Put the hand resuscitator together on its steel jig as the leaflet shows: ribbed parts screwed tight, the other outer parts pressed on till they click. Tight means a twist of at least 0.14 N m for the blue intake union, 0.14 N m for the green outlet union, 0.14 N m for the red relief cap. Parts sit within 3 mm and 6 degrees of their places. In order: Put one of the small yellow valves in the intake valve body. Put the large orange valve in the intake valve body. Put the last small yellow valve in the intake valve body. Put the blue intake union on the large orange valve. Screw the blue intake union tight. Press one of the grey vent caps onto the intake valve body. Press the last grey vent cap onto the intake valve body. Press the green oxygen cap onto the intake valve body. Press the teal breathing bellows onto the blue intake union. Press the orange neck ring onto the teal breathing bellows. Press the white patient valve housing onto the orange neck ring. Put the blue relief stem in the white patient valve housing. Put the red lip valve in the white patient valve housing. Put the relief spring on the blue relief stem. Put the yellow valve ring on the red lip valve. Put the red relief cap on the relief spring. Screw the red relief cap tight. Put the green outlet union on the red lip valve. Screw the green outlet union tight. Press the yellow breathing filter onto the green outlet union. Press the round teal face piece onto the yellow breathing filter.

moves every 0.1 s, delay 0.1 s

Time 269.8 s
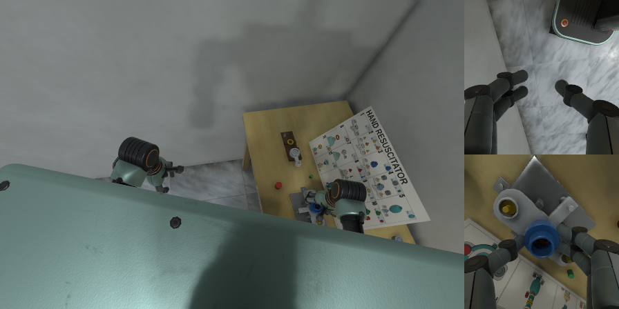C565 R582702286500600500419500558038t500472645i512526647m488526646e567626209 L442672302500600500497500400035t500526645i512475647m488475646e416620227

R500499499500507500500t500529488i500476492m500477492
R500499499500520500500
R499499499500535500500
R499499499500548500500
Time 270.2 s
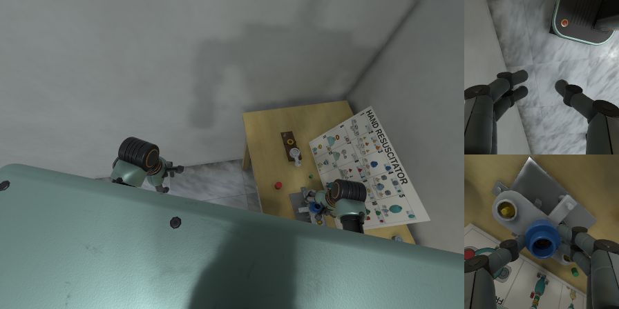C565 R582702285500600500427500568036t500473644i512526647m488526646e567626209 L442672302500600500497500400035t500526645i512475647m488475646e416620227

R499499499500554500500
R499500499500556500500
R499500499500556500500
R499499499500557500500
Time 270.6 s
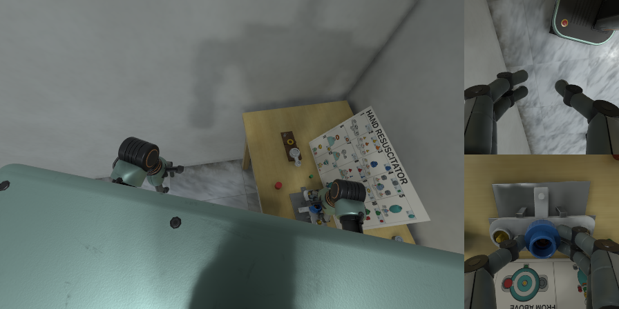C565 R582702285501600500493500600036t500473644i512526647m488526646e567626209 L442672302500600500497500400035t500526645i512475647m488475646e416620227

R499499499500558500500
R498499499500557500500
R498499499500557500500
R498499499501557500500
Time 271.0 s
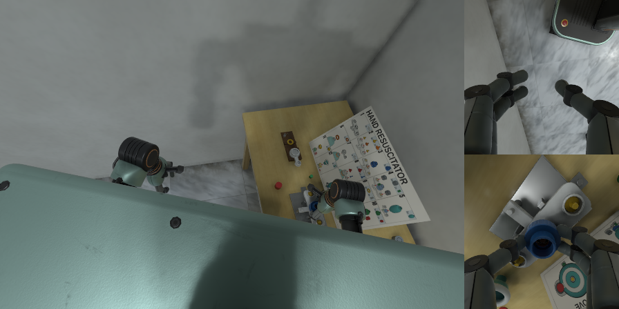C565 R581702285501600500569500572036t500473644i512526647m488526646e566626209 L442672302500600500497500400035t500526645i512475647m488475646e416620227

R499499500501552501500
R499499500500542501500
R499499500500528500500
R498499500500514500500
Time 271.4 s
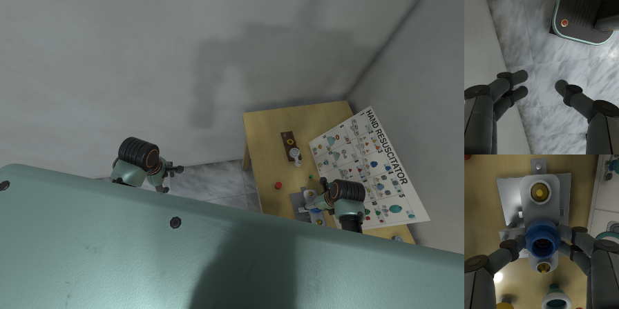C565 R581702285501600500600499507036t500473644i512526647m488526646e566626209 L442672302500600500497500400035t500526645i512475647m488475646e416620227

hold
hold
R499499500500506501500
R499499500501513501500
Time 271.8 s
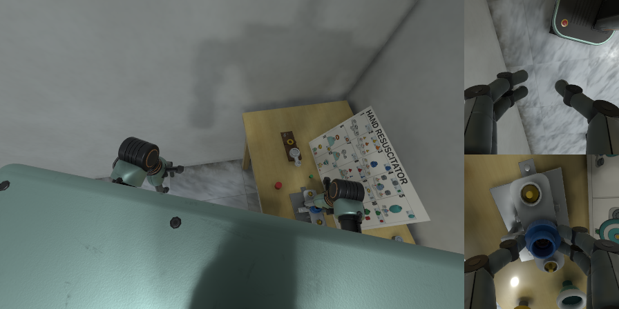C565 R581702285501600500600499495036t500473644i512526647m488526646e566626210 L442672302500600500497500400035t500526645i512475647m488475646e416620227

R499499500501516500500
R499499500500516500500
R499499500500516501500
R499499500500516501500
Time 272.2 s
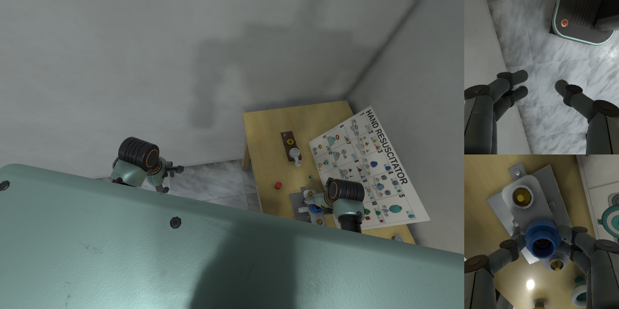C565 R581702286501600500597499474036t500473644i512526647m488526646e566626210 L442672302500600500497500400035t500526645i512475647m488475646e416620227

R499499500501517500500
R499499500501517500500
R498499500500517501500
R499499500500516501500
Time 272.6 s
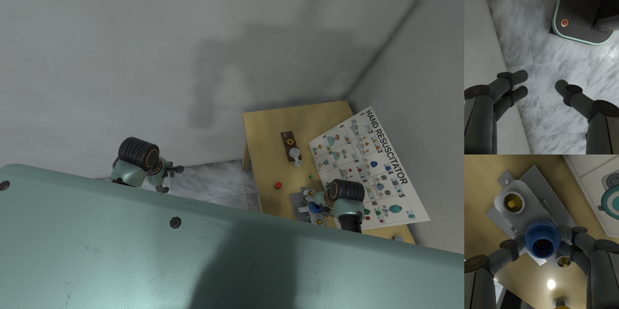C565 R581702286501600500588499452036t500473644i512526647m488526646e566626209 L442672302500600500497500400035t500526645i512475647m488475646e416620227

R499499500500513500500
R500499499500500500500
hold
hold
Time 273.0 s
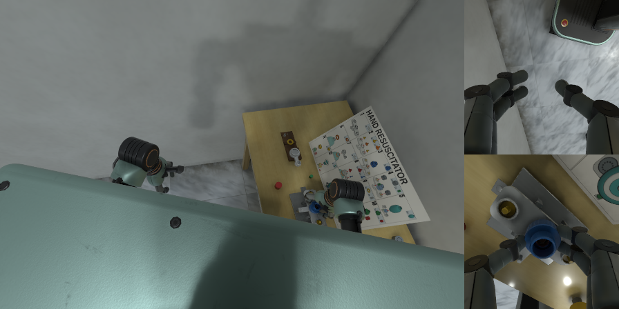C565 R581702286501600499580499440036t500473644i512526647m488526646e566626210 L442672302500600500497500400035t500526645i512475647m488475646e416620227

R500499500
hold
hold
R499499500500504500500
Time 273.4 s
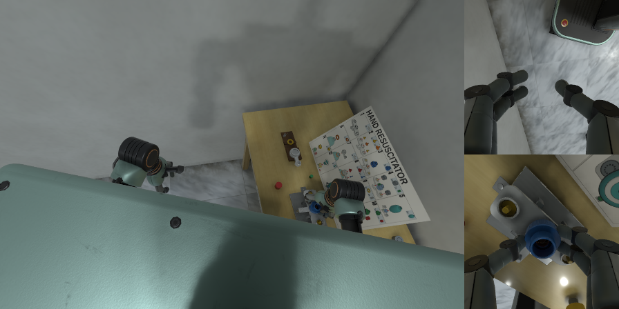C565 R581702286501600499581499442036t500473644i512526647m488526646e566626210 L442672302500600500497500400035t500526645i512475647m488475646e416620227

R499499500500510500500
R500499500500510500500
hold
R499499500501502500500
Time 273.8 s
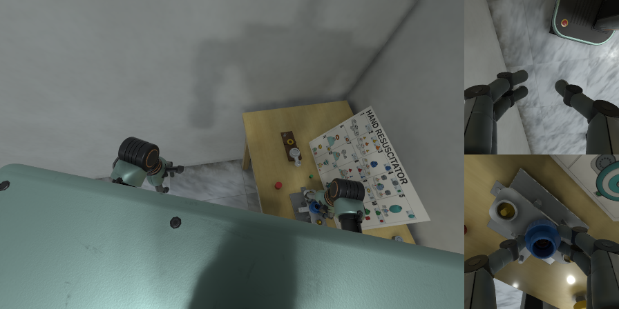C565 R581702286501600499575499434036t500473644i512526647m488526646e566626210 L442672302500600500497500400035t500526645i512475647m488475646e416620227

hold
Rt500527490i500477492m500478493
Rt500513496i500489497m500489497
R500498500t500499500i500500501m500500501
Rt500498500i500501500m500501500
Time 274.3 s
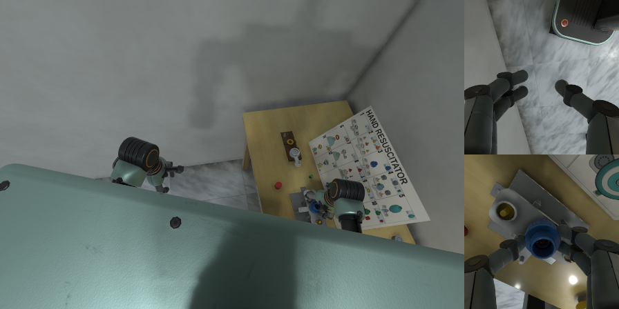C565 R581702286501600500575499433037t500473644i512527647m488526646e566626210 L442672302500600500497500400035t500526645i512475647m488475646e416620227

Rt500497500i500502500m500502500
R499498499t500497499i500503499m500503499
Rt500495500i500507499m500506499
R501492500m500505500
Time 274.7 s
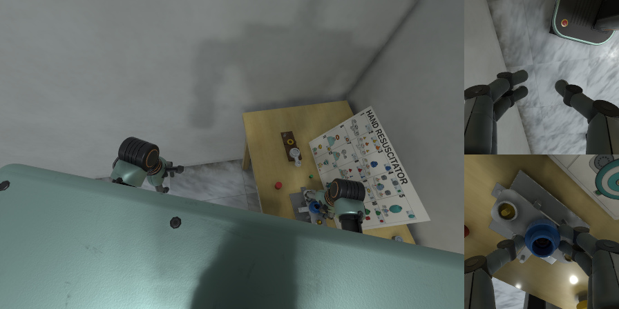C565 R581702286501600500574500433043t500469645i512530647m488529647e566626210 L442672302500600500497500400035t500526645i512475647m488475646e416620227

R502484502500501500500t500497501i500504500
R503473503i500501500
R503461503500499501500
R501454499500494501500
